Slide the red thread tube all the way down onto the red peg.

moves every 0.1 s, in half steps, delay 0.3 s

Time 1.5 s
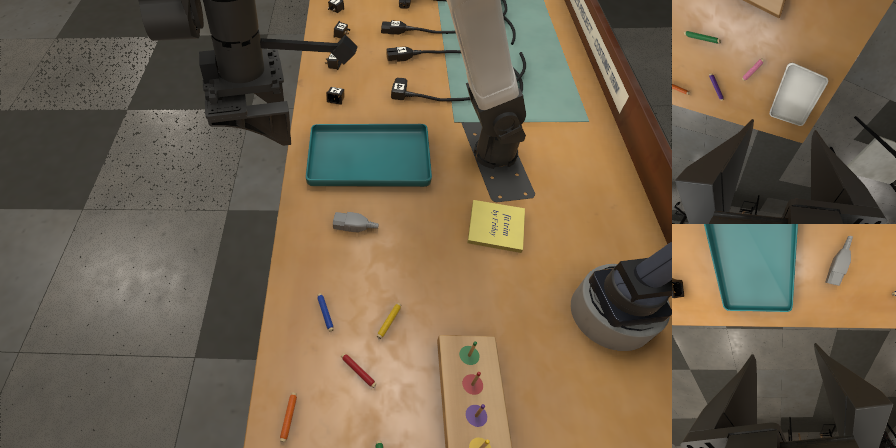C555 R475622381500600500509500400075 L489621233501600500510500400075

hold
R500504487498504499500
R501508464496510498500
R500516435492520498500
R501522408487528495500
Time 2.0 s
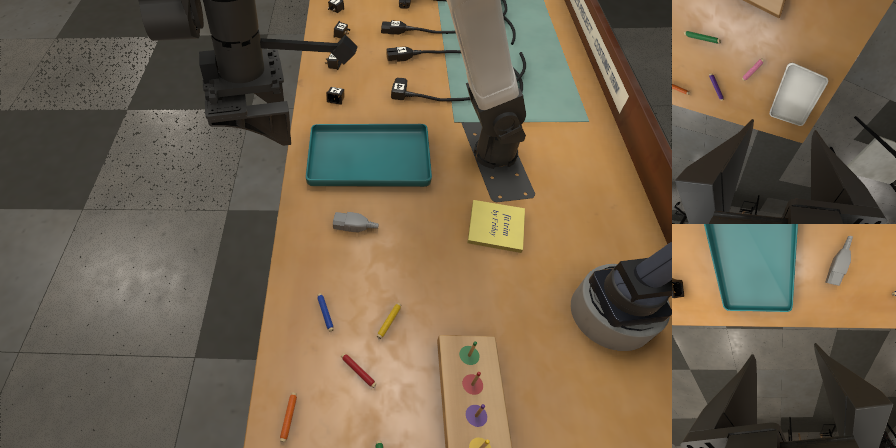C555 R475622380500600499508499400075 L489621233501600500510500400075

R503526391486534493500
R509528383485536490460
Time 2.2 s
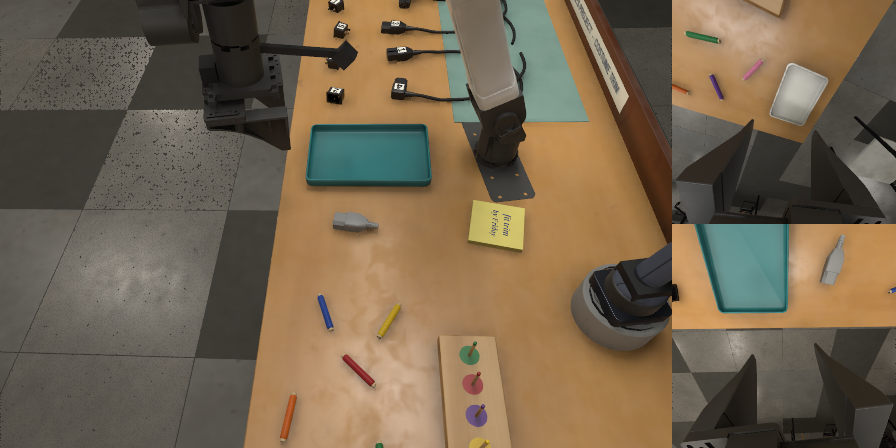C555 R475623375501600498503498400075 L489621233501600500510500400075

R515526381486538488460
R520524380487538486470
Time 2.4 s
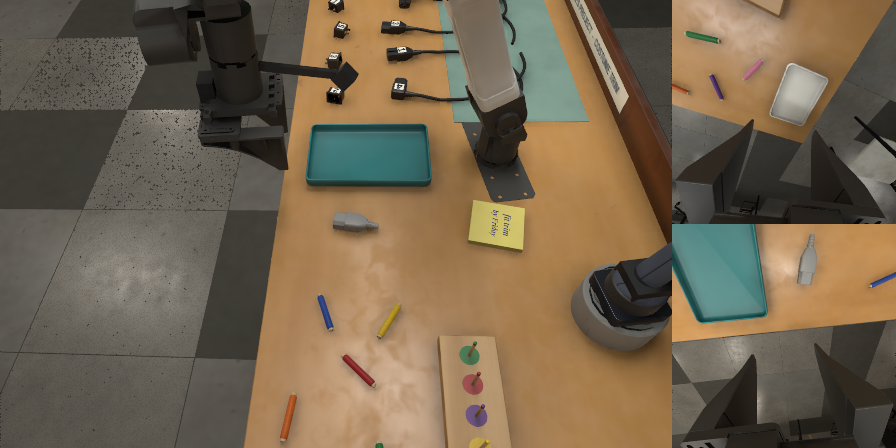C555 R475625366503600493492493401075 L489621233501600500510500400075

R524522381489536483500
R527520383491536482500
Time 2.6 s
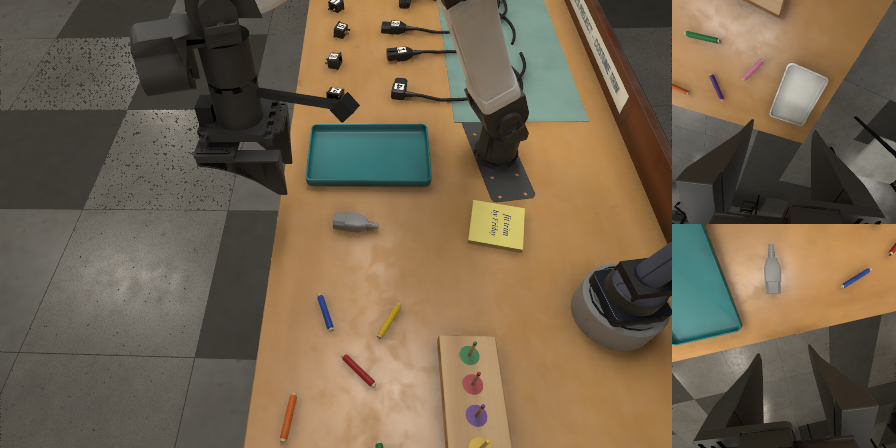C555 R477627355505599488480489403038 L489621233501600500510500400075

R533522386492536480500
R536524388492536480500
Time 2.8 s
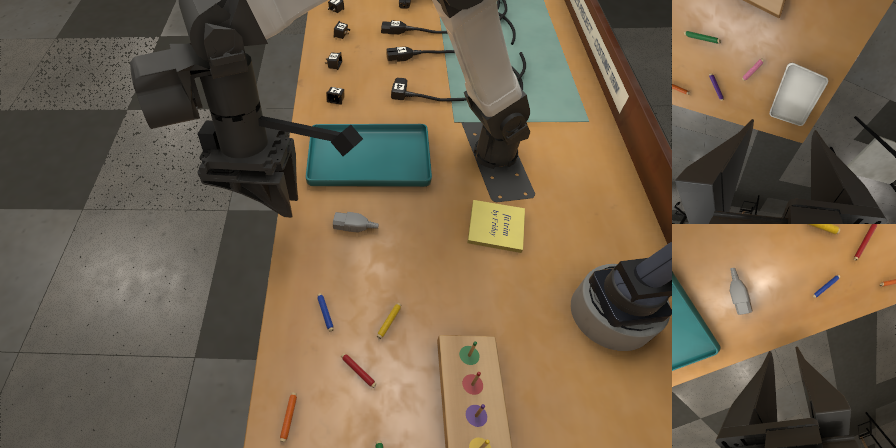C555 R479629344508598483469487406030 L489621233501600500510500400075

R543526392493534478500
R545526397496534478500
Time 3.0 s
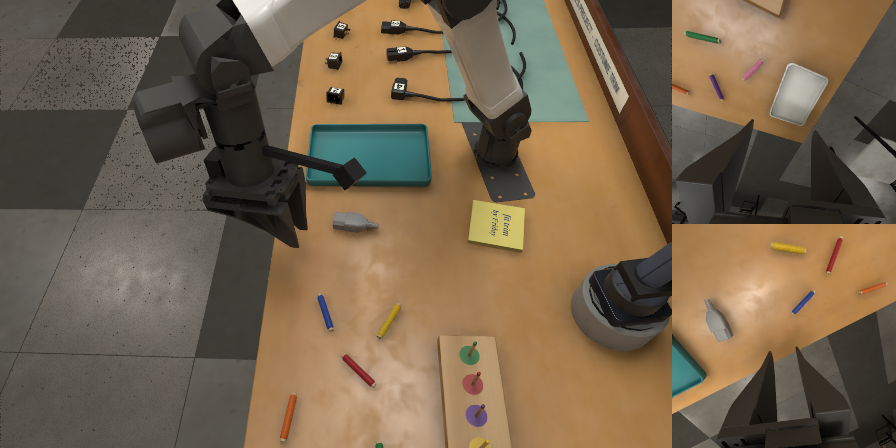C555 R482631334512597480457487411030 L489621233501600500510500400075

R548530401497532476500
R547532405500532475500
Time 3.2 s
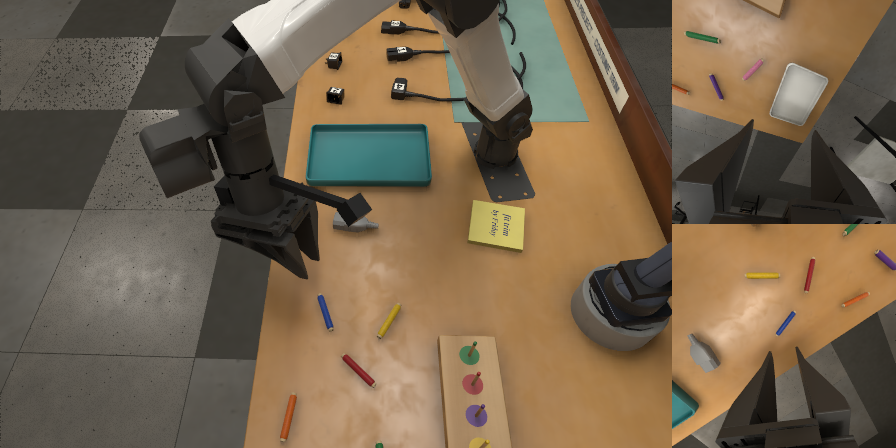C555 R485634323516596476447488416030 L489621233501600500510500400075

R541532427500526478500
R530530451501518485500
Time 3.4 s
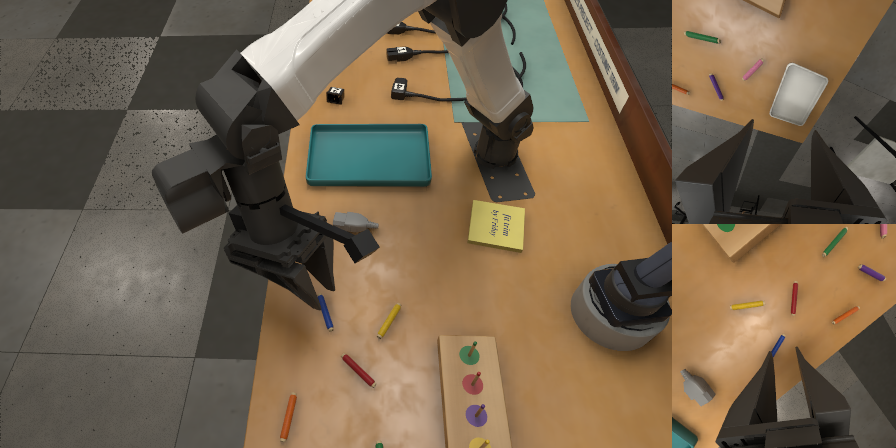C555 R490636314521594474437492422030 L489621233501600500510500400075

R518522474500510491500
R509512487
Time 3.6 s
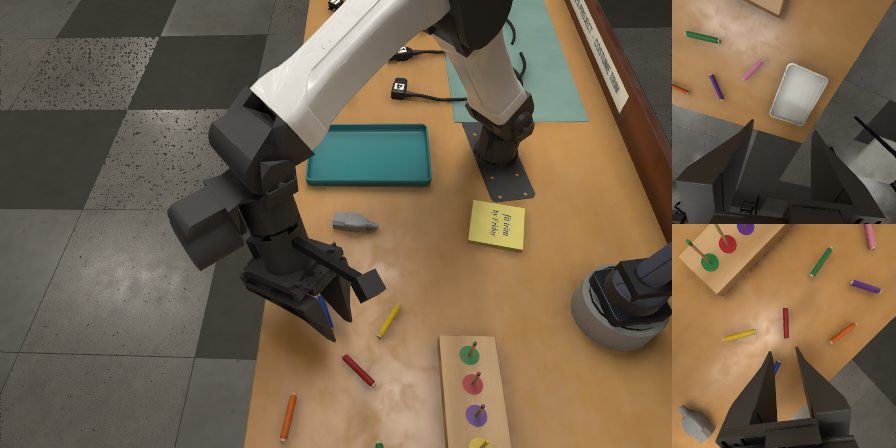C555 R494639307525593472430497428030 L489621233501600500510500400075

hold
hold
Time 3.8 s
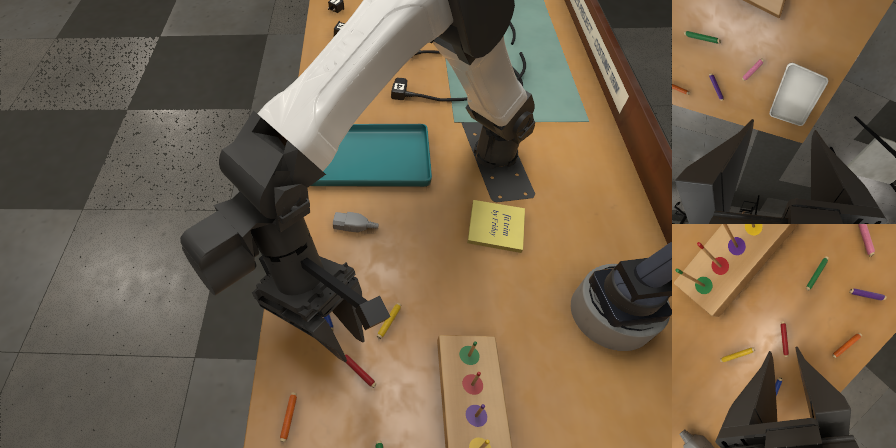C555 R496641304527592471428499431030 L489621233501600500510500400075

hold
hold
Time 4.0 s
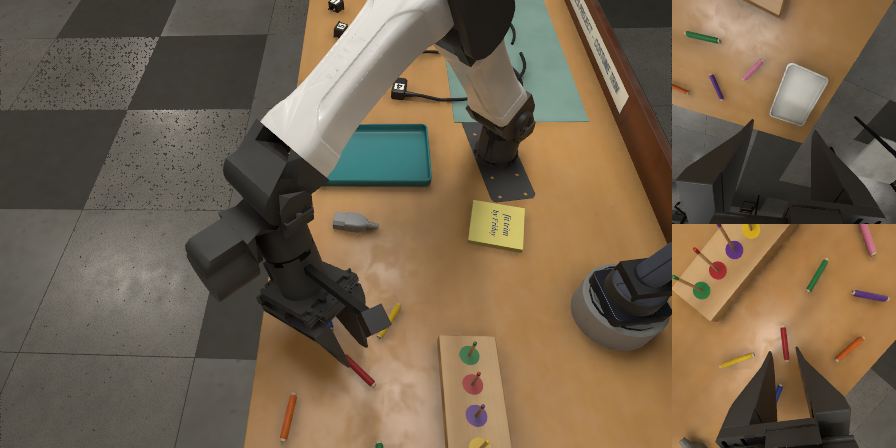C555 R496642304527592471427500431030 L489621233501600500510500400075

hold
R491516500505510498500
R484532501511516497500
R486538502509514496500
R493536501
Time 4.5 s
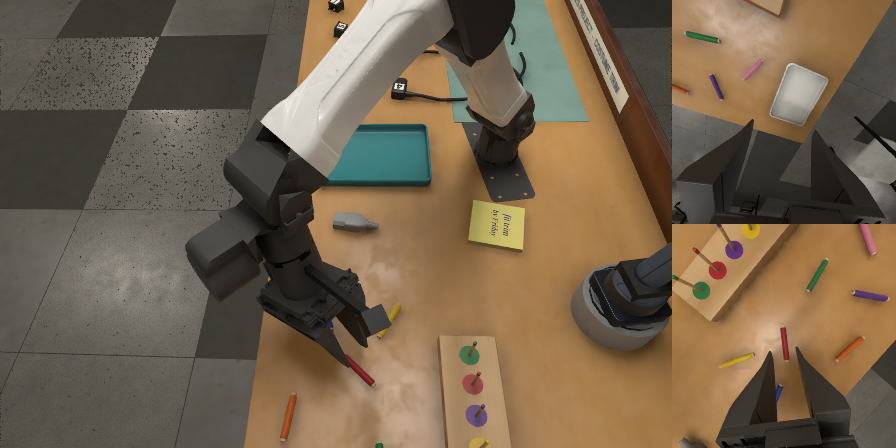C555 R496642304527592472426501433030 L489621233501600500510500400075

R499528502503502499500
R501520503
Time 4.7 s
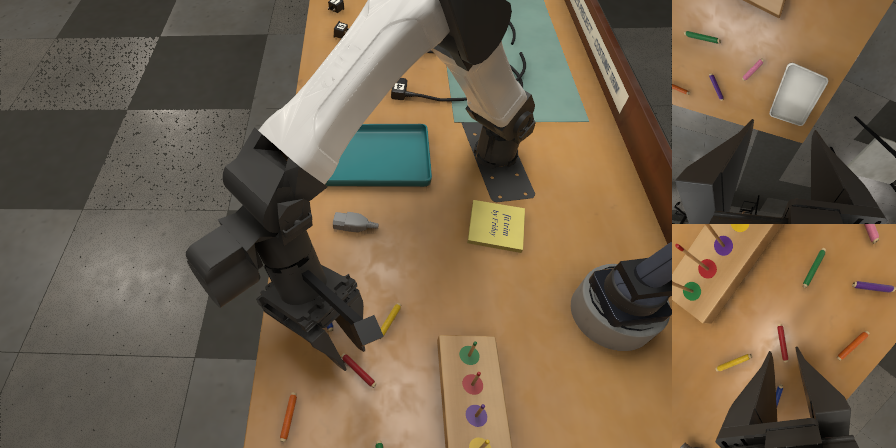C555 R494646304527593474423504436030 L489621233501600500510500400075

R500512504501500498500
hold
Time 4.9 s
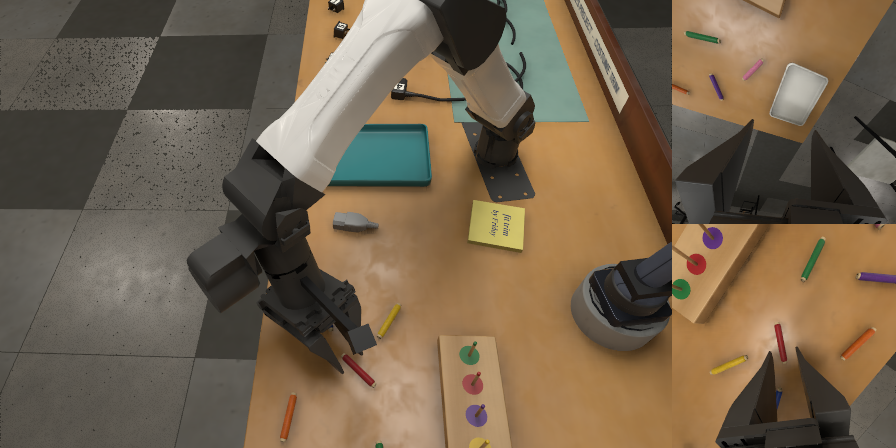C555 R494648304527593474423505437030 L489621233501600500510500400075

hold
R500502500500500500478
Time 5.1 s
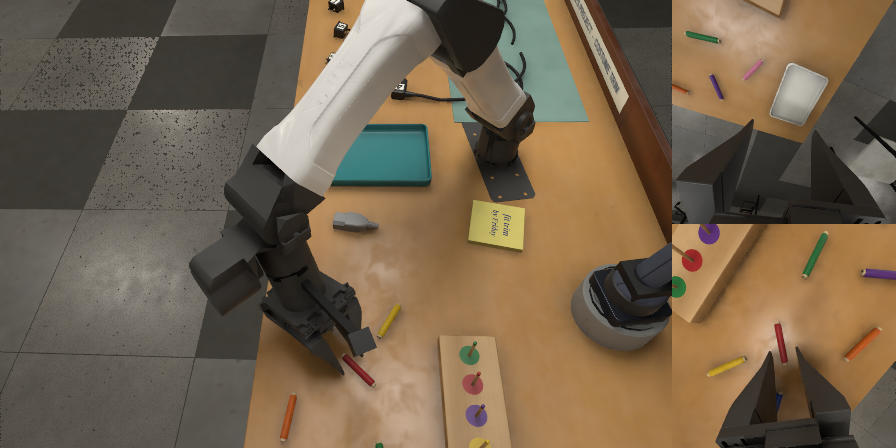C555 R494649304528593474423505437030 L489621233501600500510500400075

hold
R500504500
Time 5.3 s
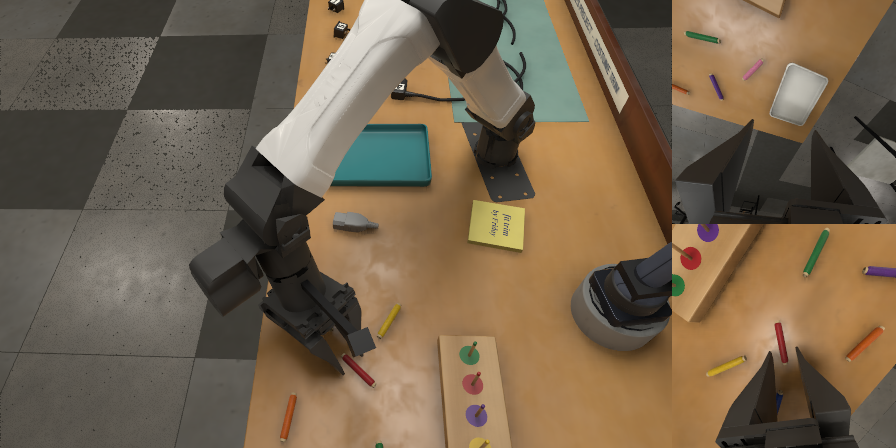C555 R494650304528593474423506437030 L489621233501600500510500400075

hold
hold
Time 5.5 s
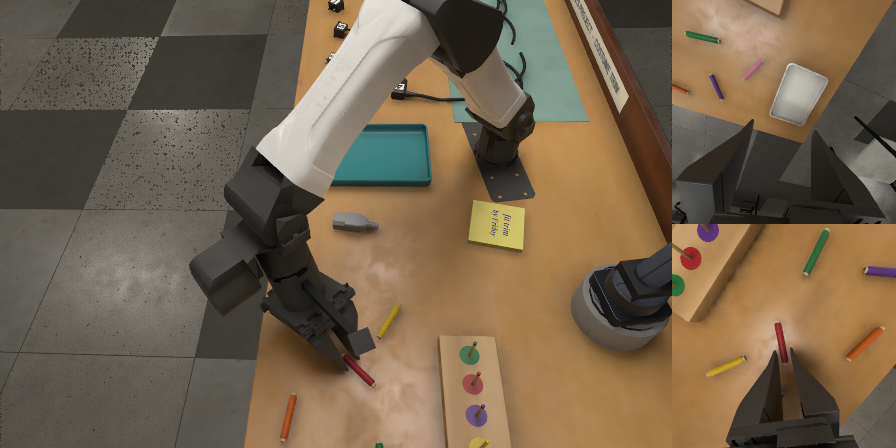C555 R494650304528593474423506437008 L489621233501600500510500400075

R500502500500500500497
R500502500500500500507
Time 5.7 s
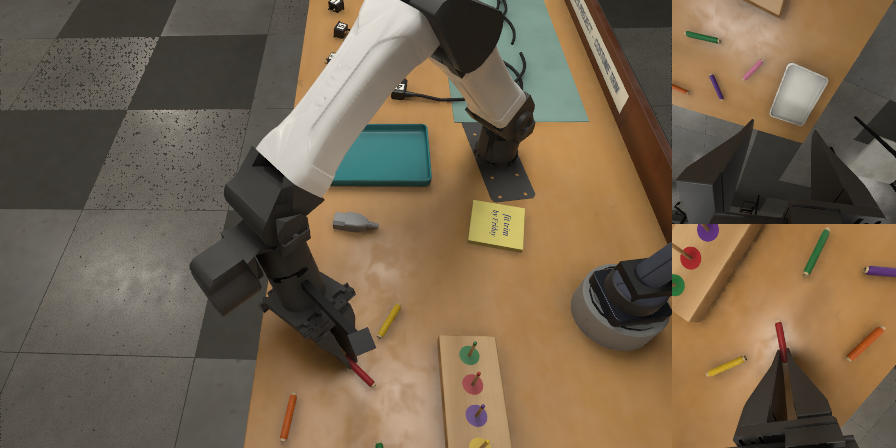C555 R494650304528593474423506437008 L489621233501600500510500400075

hold
hold
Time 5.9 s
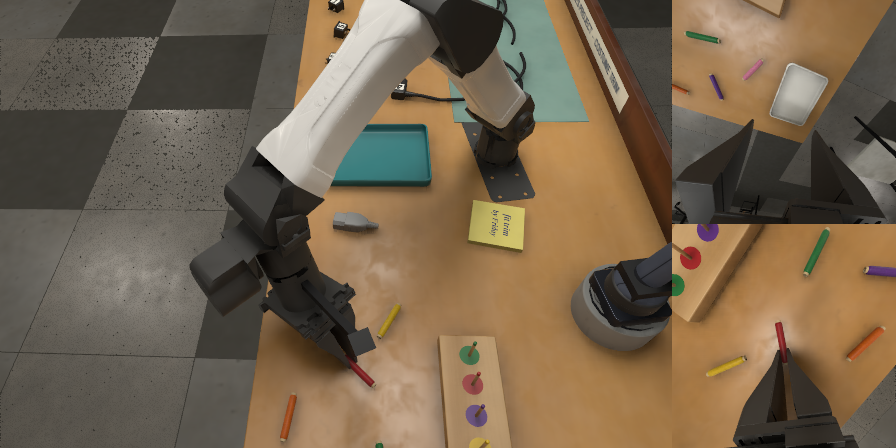C555 R495650304528593474423506437008 L489621233501600500510500400075

hold
hold
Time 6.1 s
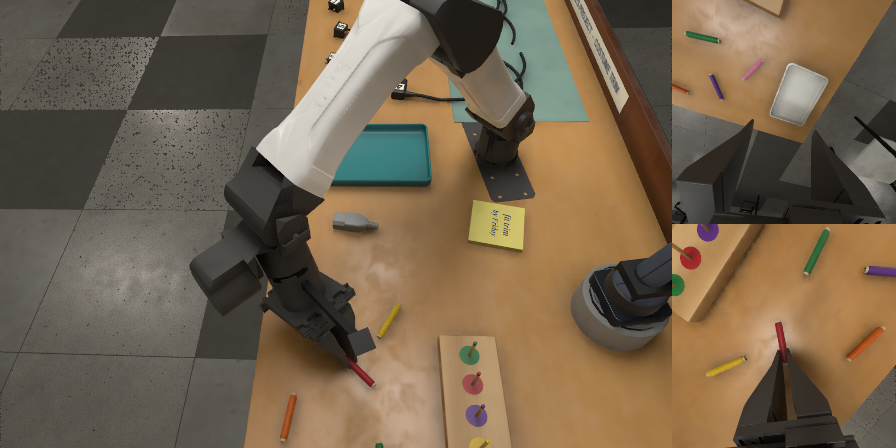C555 R495650304528593474423506437008 L489621233501600500510500400075

R503480499499498502500
R510456498496492507500
R521430495488476519500
R533424488481460528500
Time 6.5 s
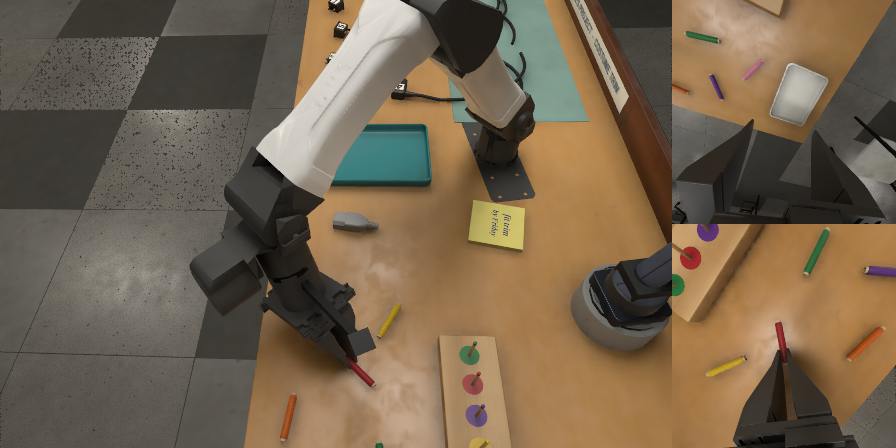C555 R495649304528593474423506437008 L489621233501600500510500400075

R539434486477452535500
R539448486476450537500
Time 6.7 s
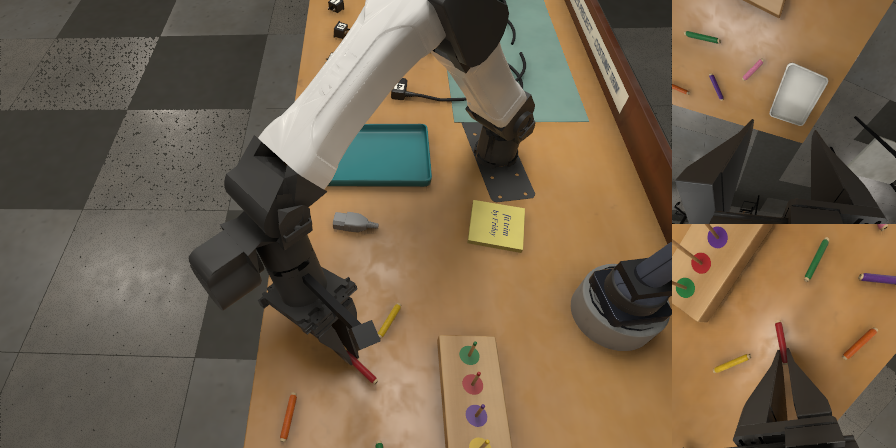C555 R496643304525593473426500432008 L489621233501600500510500400075

R536462487475448539500
R536470487476448542500
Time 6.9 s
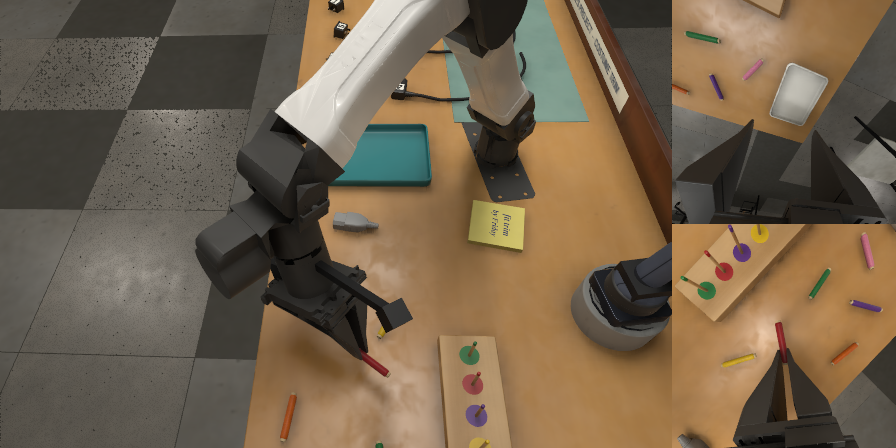C555 R500636302520593469438487422008 L489621233501600500510500400075

R533476488478448543500
R531478489478450543500
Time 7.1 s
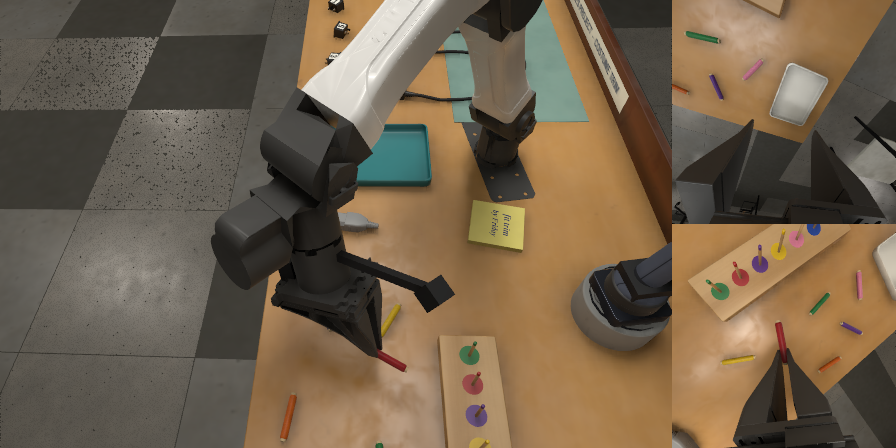C555 R504633301514592464454474415008 L489621233501600500510500400075

R532482490477450544500
R531486492477450544500
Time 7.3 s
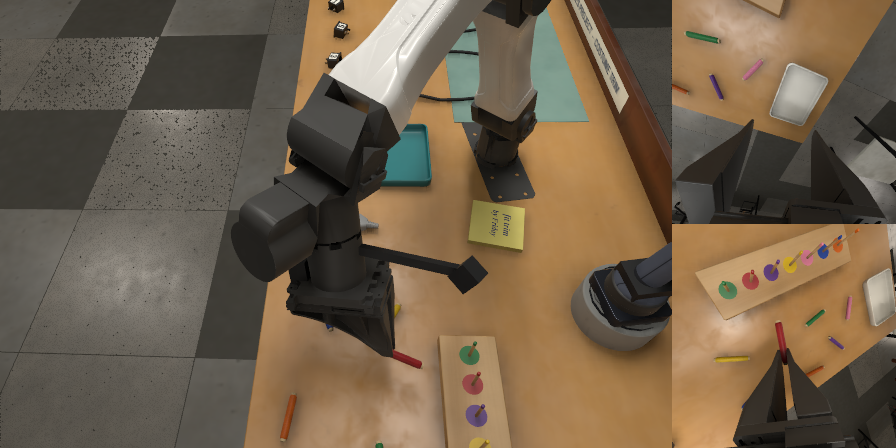C555 R507630300508591459473462411008 L489621233501600500510500400075

R529490493479452545500
R530492491479454548500
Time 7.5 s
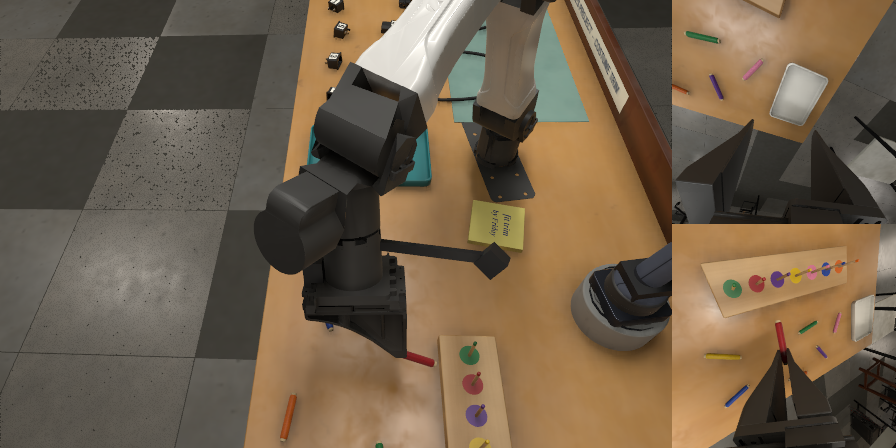C555 R510628299503588453493453412008 L489621233501600500510500400075

R530490491479454548500
R528488490478454550500
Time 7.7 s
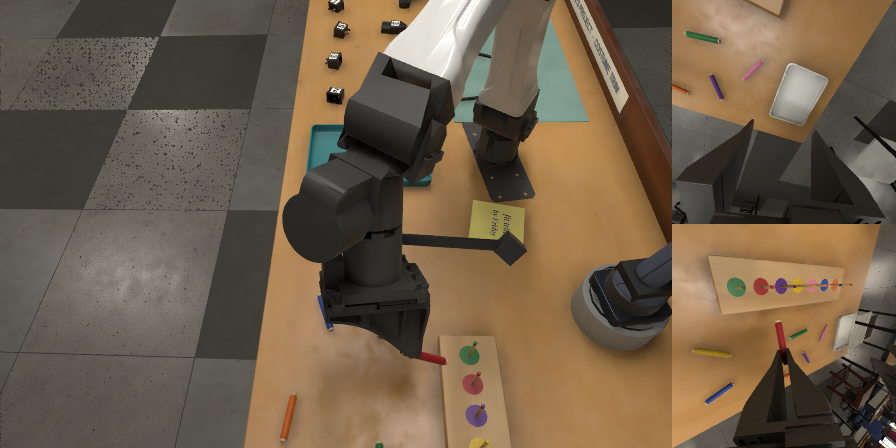C555 R513627298499585447514447416008 L489621233501600500510500400075

R527488492478456550500
R526490493478458550500
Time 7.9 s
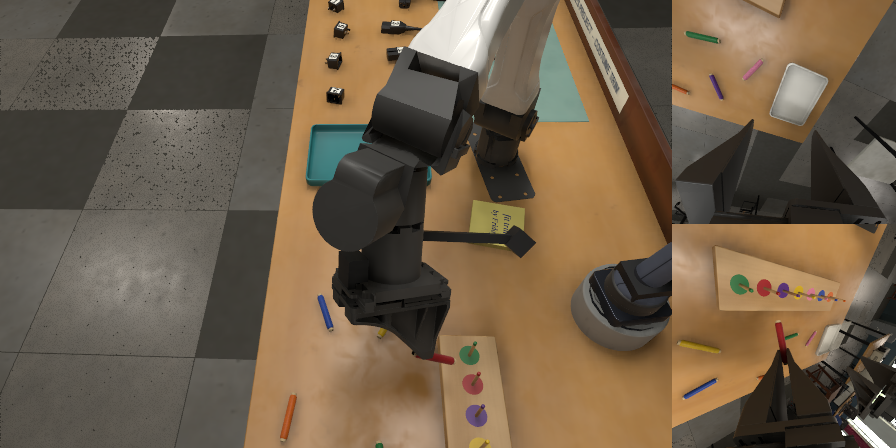C555 R516627297495580441534445423008 L489621233501600500510500400075

R526490493479458552500
R526488493478460554500
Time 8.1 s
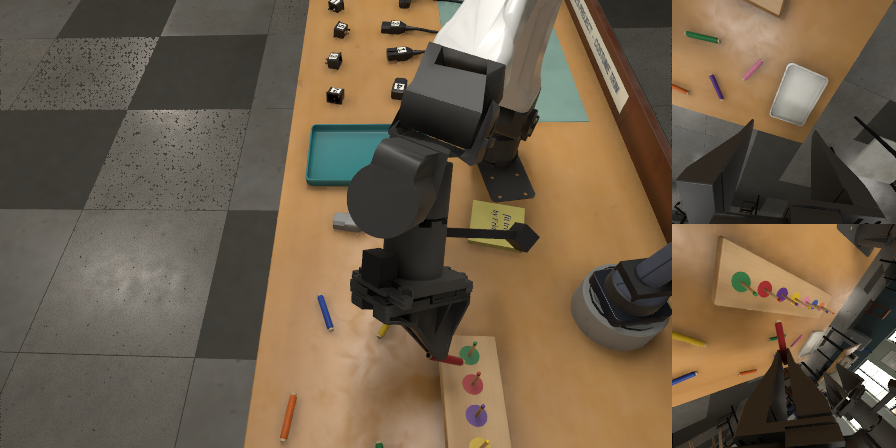C555 R519625296492575434553447434008 L489621233501600500510500400075

R526486493477462556500
R527484496476462555500
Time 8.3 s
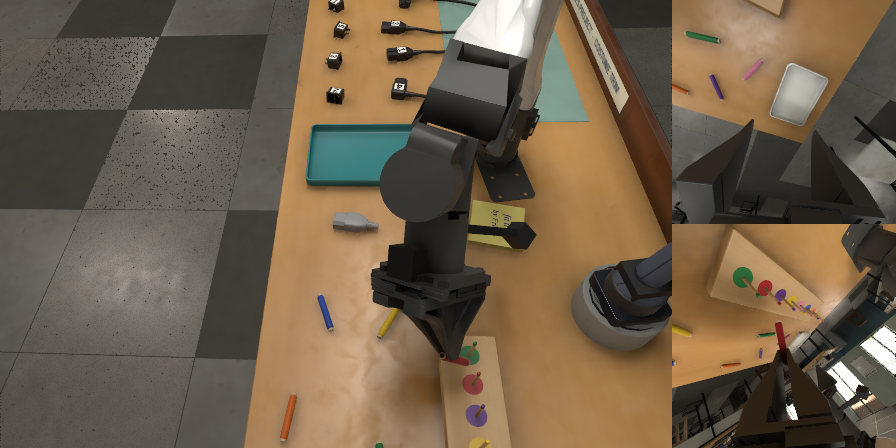C555 R522625296490569428569453446008 L489621233501600500510500400075

R528486499477466553500
R525488500478470550500
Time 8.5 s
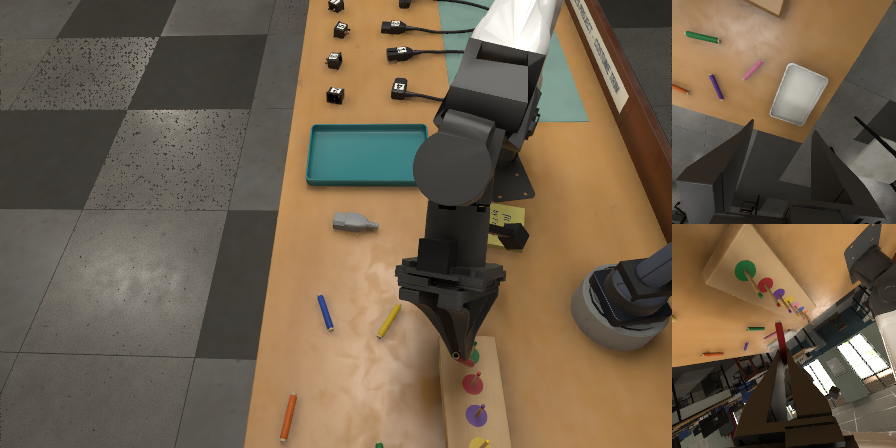C555 R524623295488561422583463458008 L489621233501600500510500400075

R519494499483476541500
R512496499489484530500
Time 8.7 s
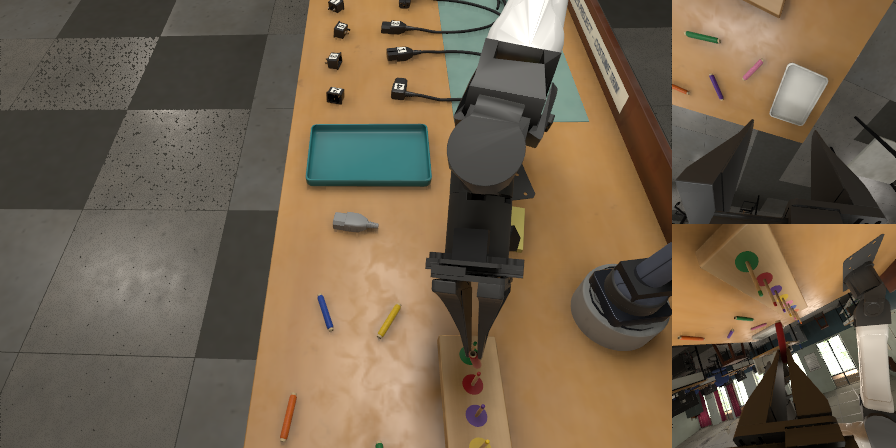C555 R527622295488553416592475471008 L489621233501600500510500400075

R504498500493492517500
R500498500
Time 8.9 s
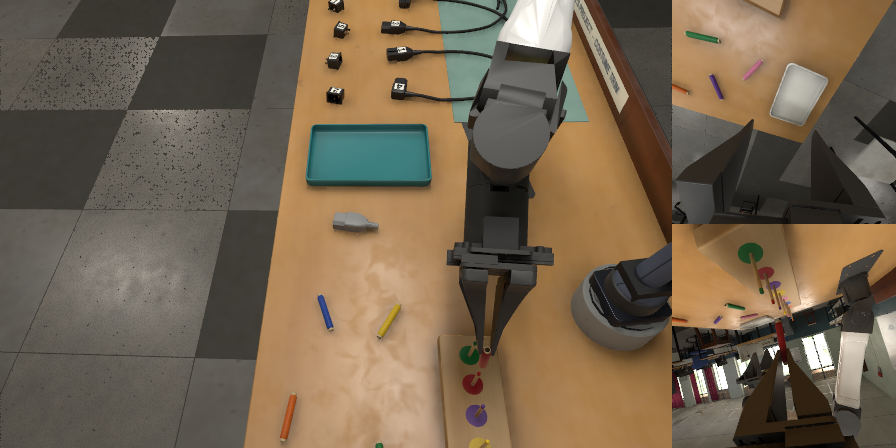C555 R529622295489546412597486481008 L489621233501600500510500400075

R500498500498500504500
hold
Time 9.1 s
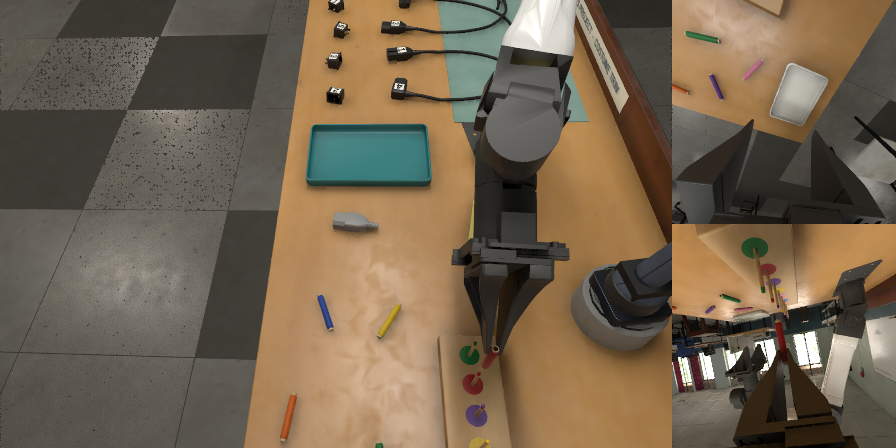C555 R530622295489544411598492484008 L489621233501600500510500400075

R498498499
hold
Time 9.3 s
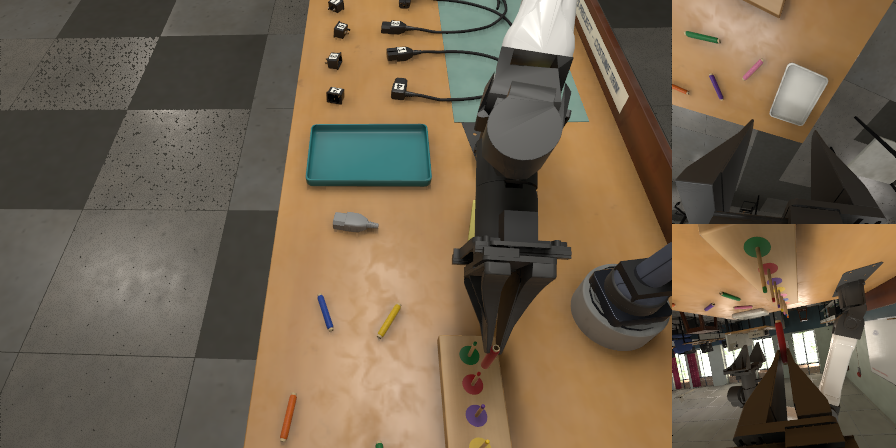C555 R530622295489543411598492484008 L489621233501600500510500400075

hold
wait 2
R497506501498500499500
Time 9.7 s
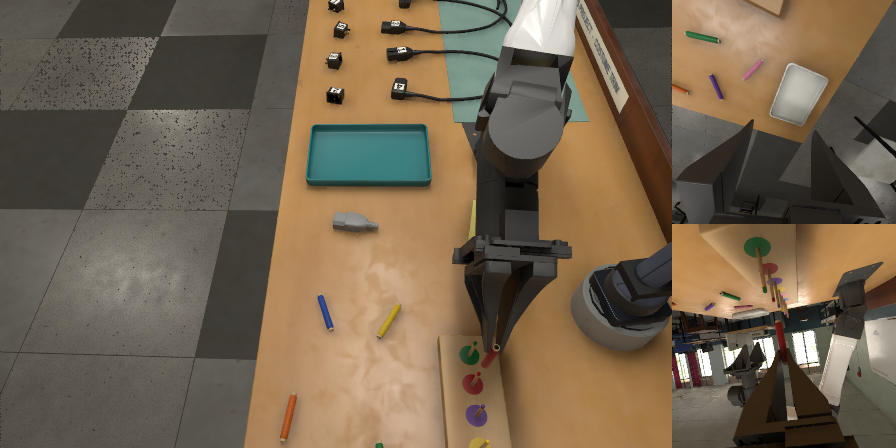C555 R530622295489543411598493484008 L489621233501600500510500400075

R496512503
R497518501499500497500
R497520501
R500518500
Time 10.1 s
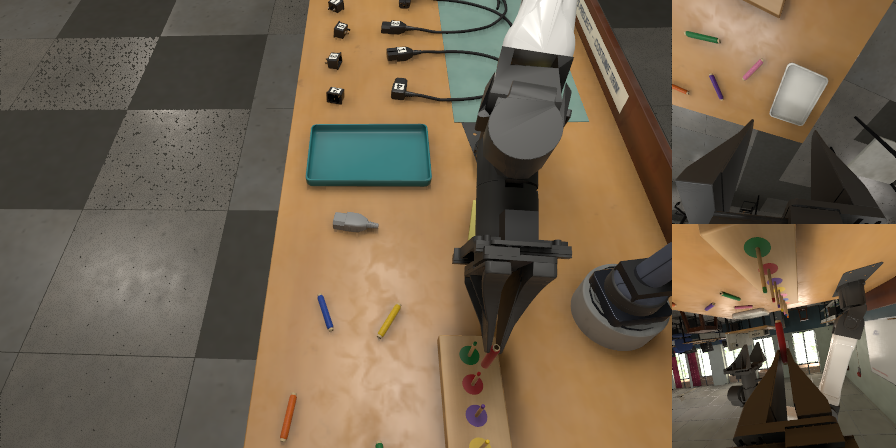C555 R530622295489543411598492484008 L489621233501600500510500400075

R500512500
hold
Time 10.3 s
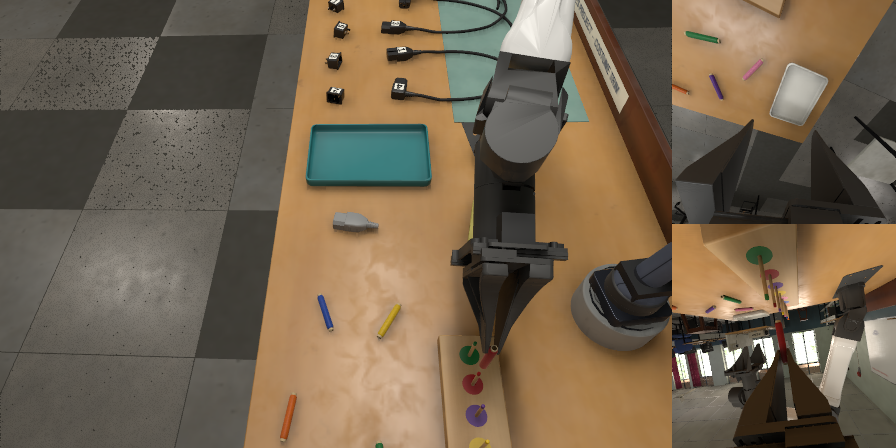C555 R530624295489543411598492484008 L489621233501600500510500400075

hold
R501500498
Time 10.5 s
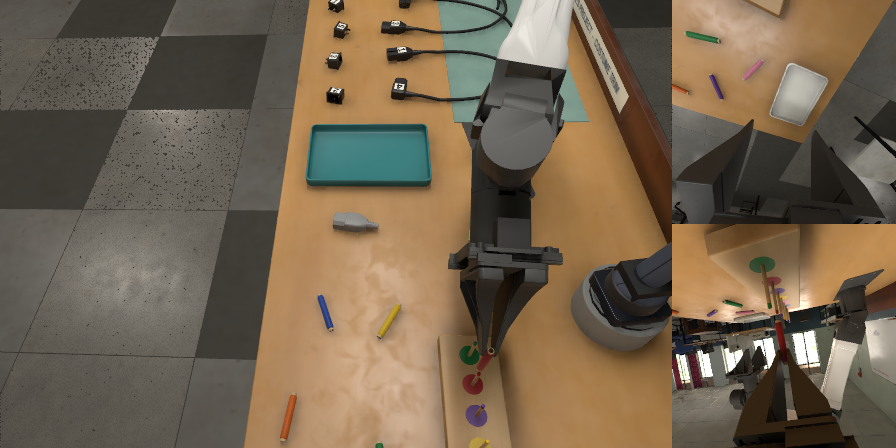C555 R530626296489544411598492484008 L489621233501600500510500400075

hold
hold
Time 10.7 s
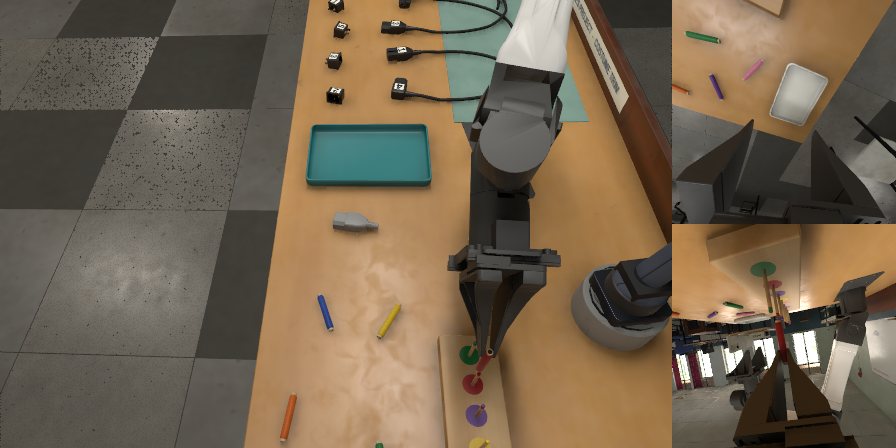C555 R530626295489543411598492484008 L489621233501600500510500400075

hold
hold
hold
R502500496
R504500497
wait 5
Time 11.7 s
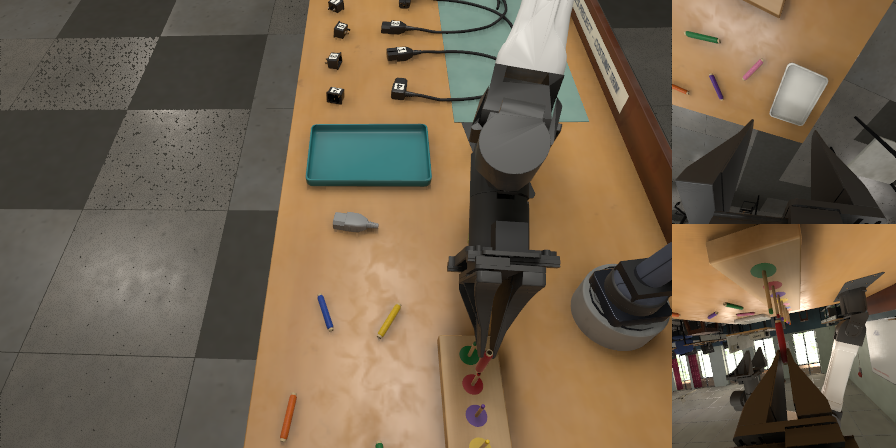C555 R530627295489544411598491484008 L489621233501600500510500400075

R499498497497502501500
R499496497
R499496497
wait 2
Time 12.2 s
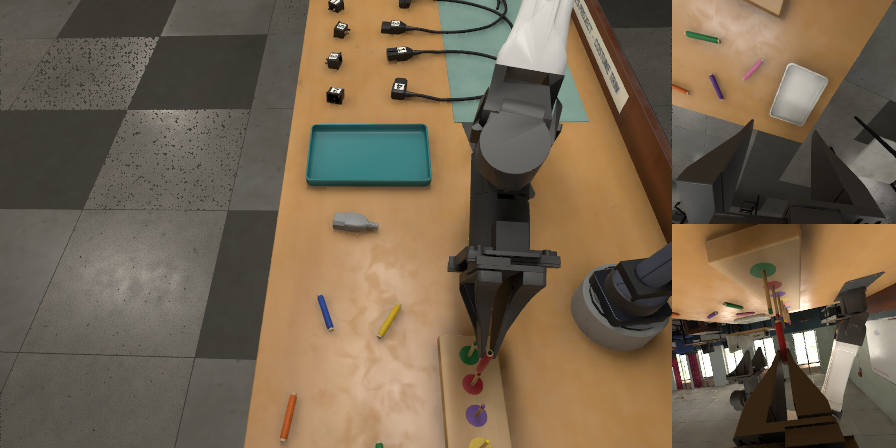C555 R530626295489543410598492484008 L489621233501600500510500400075

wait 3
R498498499
R500502500
R500506500
R500508500
R501508498
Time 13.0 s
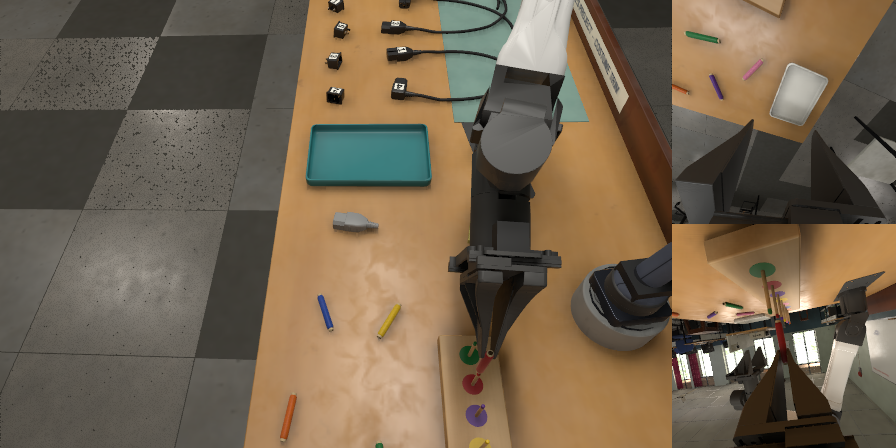C555 R530626295489543410598492484008 L489621233501600500510500400075

R499510497
R500512500
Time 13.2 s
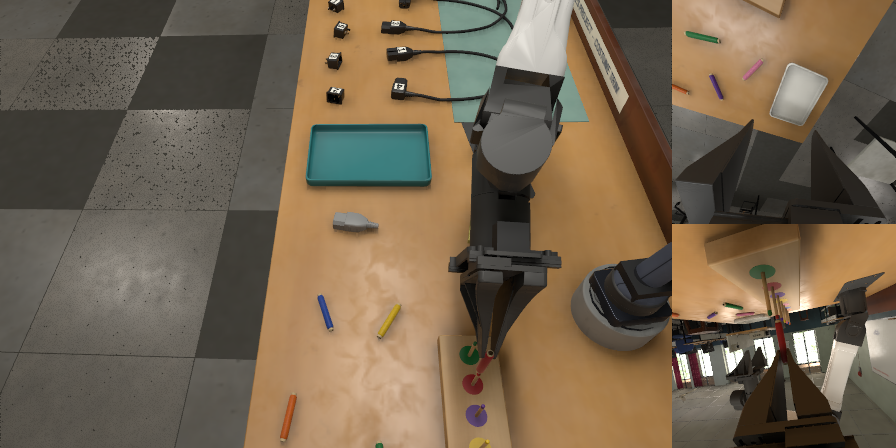C555 R530627295489543410598492484008 L489621233501600500510500400075

R499510502
R500506500
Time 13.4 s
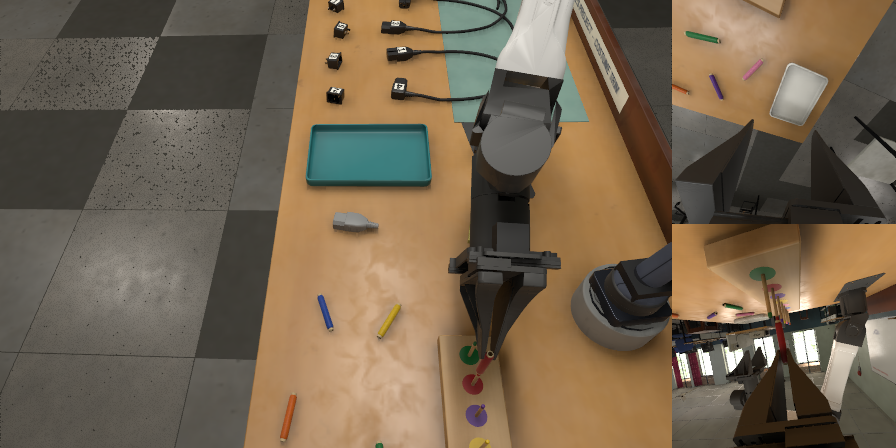C555 R530628295489542410598492484008 L489621233501600500510500400075

hold
hold
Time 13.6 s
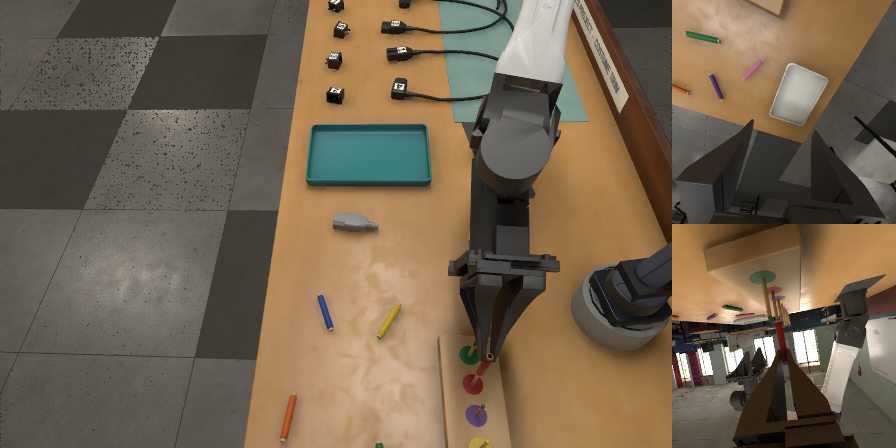C555 R530629295489542410598492484008 L489621233501600500510500400075

hold
R497506501
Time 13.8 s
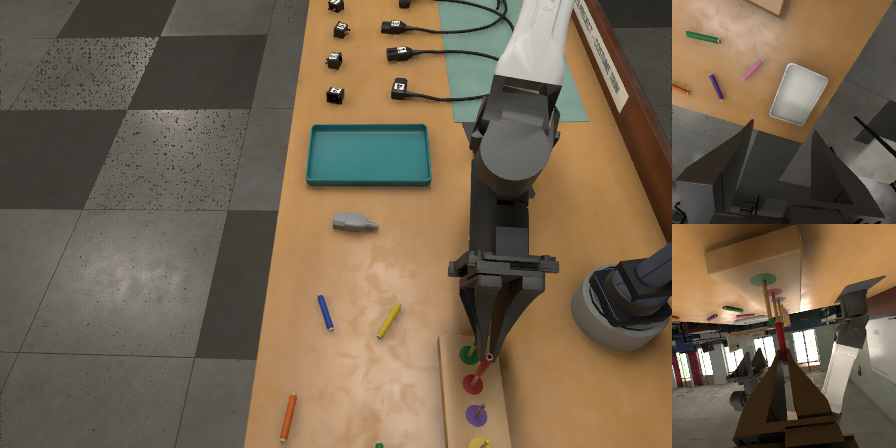C555 R530629295489542410598492484008 L489621233501600500510500400075

R497510501498500499500
R499518497
R499526497497500501500
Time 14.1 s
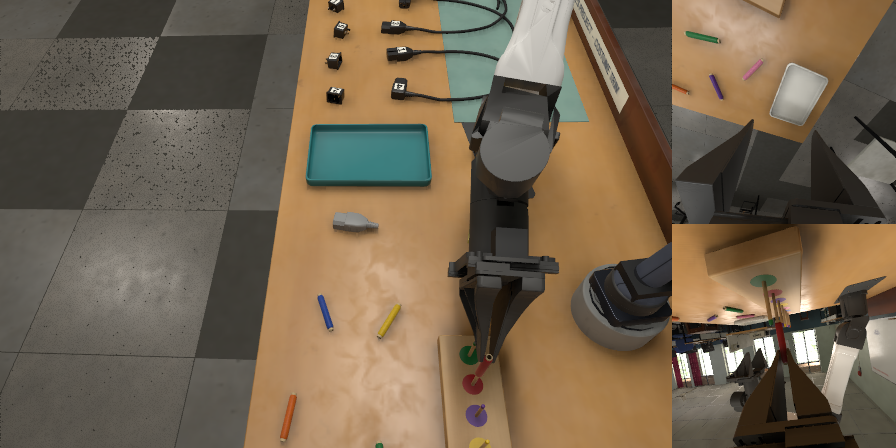C555 R530629295489542410598492484008 L489621233501600500510500400075

R501532498
R502534501500500500500
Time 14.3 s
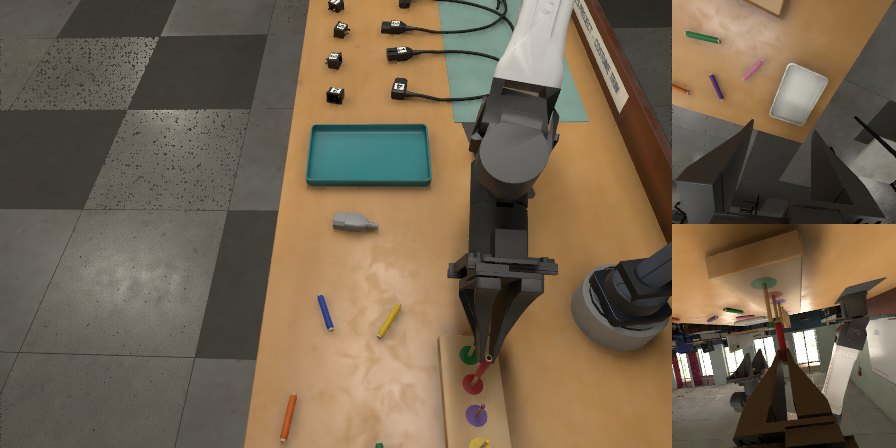C555 R530630295489542410598492484008 L489621233501600500510500400075

R500530504503500499500
R502526505504500497500
